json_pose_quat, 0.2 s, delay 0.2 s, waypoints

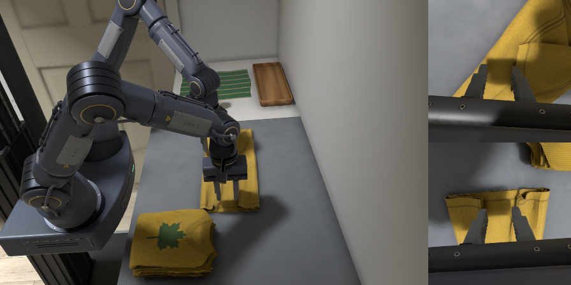R 482 -142 822, 0 0 -100, -100 1 0, 35. L 442 75 827, 0 0 -100, 86 52 0, 35. Base. Camera 495 -839 1538, -4 79 -61, 100 -1 -8
{"right": {"position": [0.482, -0.142, 0.822], "rotation": [0.001, 0.702, -0.712, 0.000], "gripper": 0.035}, "left": {"position": [0.442, 0.075, 0.827], "rotation": [0.002, 0.491, 0.871, 0.000], "gripper": 0.035}, "base": [0.000, 0.000, 0.000]}

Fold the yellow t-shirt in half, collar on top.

{"right": {"position": [0.478, -0.142, 0.825], "rotation": [-0.014, 0.662, -0.749, -0.002]}, "left": {"position": [0.450, 0.062, 0.833], "rotation": [0.001, 0.547, 0.837, -0.001]}}
